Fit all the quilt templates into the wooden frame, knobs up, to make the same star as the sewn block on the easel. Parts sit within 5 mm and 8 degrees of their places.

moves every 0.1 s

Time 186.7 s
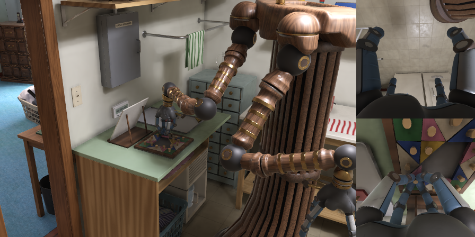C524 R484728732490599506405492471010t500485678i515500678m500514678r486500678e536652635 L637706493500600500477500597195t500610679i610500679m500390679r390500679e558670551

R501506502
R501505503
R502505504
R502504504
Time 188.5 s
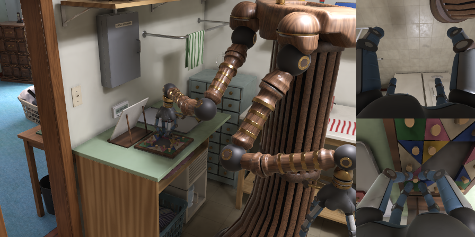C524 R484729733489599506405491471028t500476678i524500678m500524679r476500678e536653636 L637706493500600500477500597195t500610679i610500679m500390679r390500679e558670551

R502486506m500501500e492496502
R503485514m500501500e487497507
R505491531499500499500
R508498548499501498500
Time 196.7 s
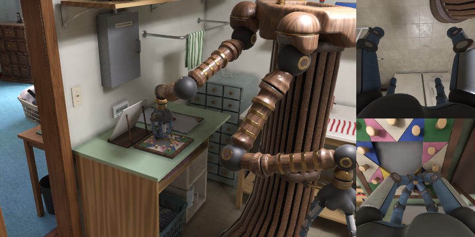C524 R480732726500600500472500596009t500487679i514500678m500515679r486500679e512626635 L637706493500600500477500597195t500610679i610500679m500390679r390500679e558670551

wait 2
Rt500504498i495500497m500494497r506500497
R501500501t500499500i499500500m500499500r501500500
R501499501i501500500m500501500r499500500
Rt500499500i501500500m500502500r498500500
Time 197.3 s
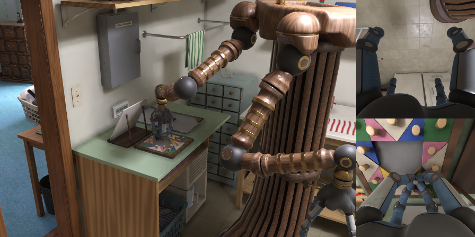C524 R480731726500600500472500596012t500485679i516500679m500516679r484500679e512626635 L637706493500600500477500597195t500610679i610500679m500390679r390500679e558670551

R501500500t500498499i502500499m500502499r498500499
Rt500497499i503500499m500503499r497500499
R501500501t500491500i508500500m500508500r492500500
R501499501i508500501
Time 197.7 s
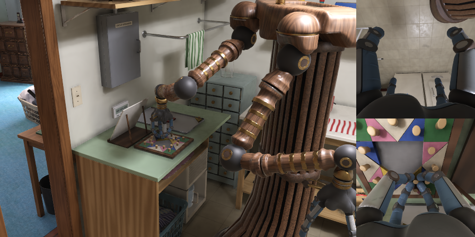C524 R480731726500600500472500596020t500481678i519500678m500520678r481500678e513626634 L637706493500600500477500597195t500610679i610500679m500390679r390500679e558670551

R500495501m500505501
R501490501
R504485505
R509483511e494493502
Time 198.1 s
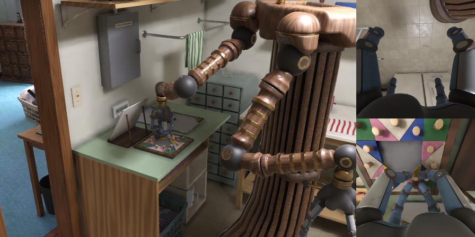C524 R481726727500600500472500596030t500475679i525500679m500525679r476500679e512624634 L637706493500600500477500597195t500610679i610500679m500390679r390500679e558670551

R519489524e490500511
R529497537e488511522
R537502547e486520531
R540502551e485523537
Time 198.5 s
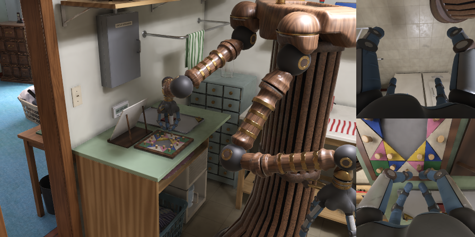C524 R492723741500600500472500596030t500475679i525500679m500525679r475500679e507628642 L637706493500600500477500597195t500610679i610500679m500390679r390500679e558670551

R541501553500501500500e486524541
R541500552e488524545
R541501552e490524548
R541502552e492524551
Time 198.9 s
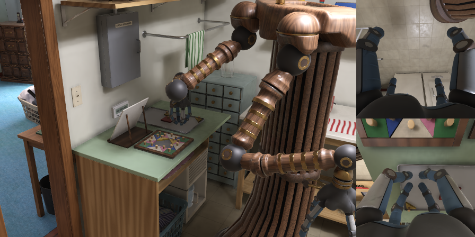C524 R510723764500600500473500596030t500475679i525500679m500525679r475500679e502638662 L637706493500600500477500597195t500610679i610500679m500390679r390500679e558670551

R541501552500501500500
R541501552
R541501551
R540502550501501500500e504519556
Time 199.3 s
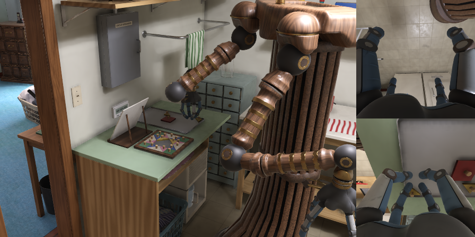C524 R528723786500600499473501596030t500475679i525500679m500525679r475500679e501649687 L637706493500600500477500597195t500610679i610500679m500390679r390500679e558670551

R535504544e505514550
R528506535
R518507521
R508507509
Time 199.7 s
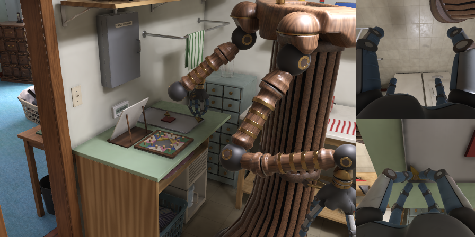C524 R540725801500600499474501597030t500475679i525500679m500525679r475500679e504654705 L637706494500600500477500597195t500610679i610500679m500390679r390500679e558670551

hold
R500502500
hold
hold
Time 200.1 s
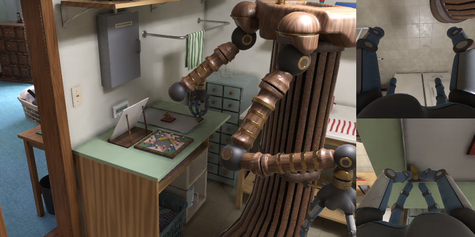C524 R541726802500600500474500597030t500475679i525500679m500525679r475500679e504655705 L637706493500600500477500597195t500610679i610500679m500390679r390500679e558670551

R501501500
hold
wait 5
R501508500t500505500i494500500m500495500r505500500
R501515500
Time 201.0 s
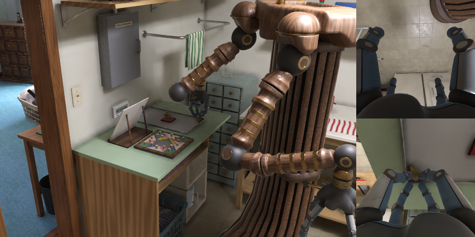C524 R541728802500600500474500597028t500477679i524500679m500524679r476500679e505655705 L637706493500600500477500597195t500610679i610500679m500390679r390500679e558670551

R502515500t500505500i494500500m500494500r506500500
R502510501t500505500i494500500m500494500r506500500
R501505500t500505500i494500500m500494500r506500500
Rt500505500i494500499m500494499r506500499
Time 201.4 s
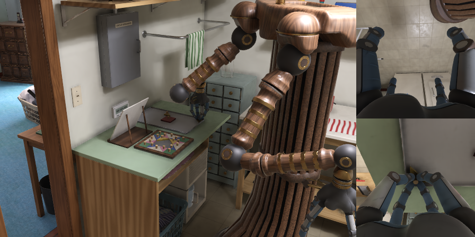C524 R541732802500600500474500597014t500484679i517500680m500517680r483500680e506656705 L637706493500600500477500597195t500610679i610500679m500390679r390500679e558670551

R501501500t500505500i493500499m500493499r506500499
Rt500502499i496500498m500496498r504500498
Rt500505497i491500495m500492495r508500495
R501500501t500508494i487500492m500487492r513500492
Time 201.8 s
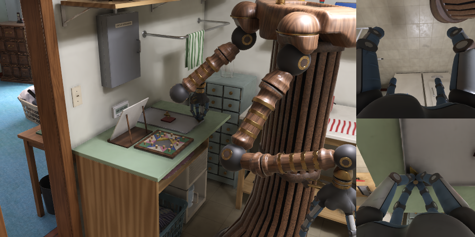C524 R541732802500600500474500597010t500485679i515500680m500515680r485500679e506656705 L637706493500600500477500597195t500610679i610500679m500390679r390500679e558670551

R501493500i487500492
R500484499
R498477496500502500500e490489498
R495475489500505500500
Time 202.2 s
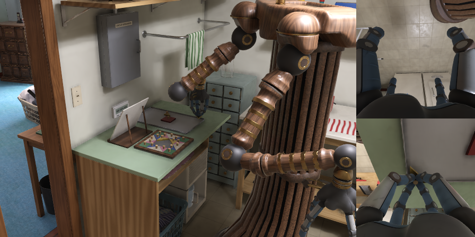C524 R540724801500600500477500597009t500486678i514500679m500514679r486499679e504654704 L637706494500600500477500597195t500610679i610500679m500390679r390500679e558670551

R487484474500512500500
R480495459499518500500
R475500448499522500500
R472501444500525500500e484460443
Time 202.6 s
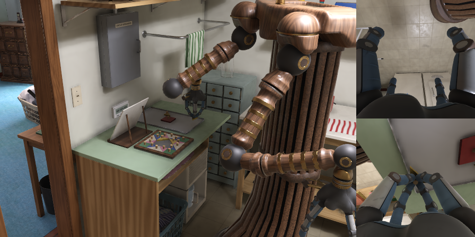C524 R530721782500600501505500600009t500486678i514500679m500514679r486499679e497644688 L637706493500600500477500597195t500610679i610500679m500390679r390500679e558670551

R471501442500525500500e486454443
R471500442499525500500
R472500443499525500500
R472501443499525499500
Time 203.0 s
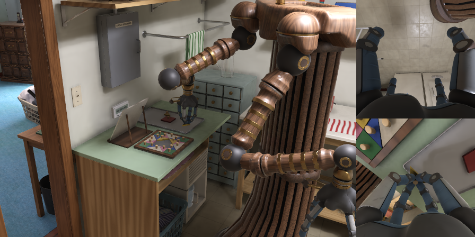C524 R519721760499600501538499593009t500486678i514500679m500514679r486499679e493624663 L637706493500600500477500597195t500610679i610500679m500390679r390500679e558670551

R471501442499526499500
R471500442499526500500
R471501443499525500500e508448462
R471501443500525500500e509447470
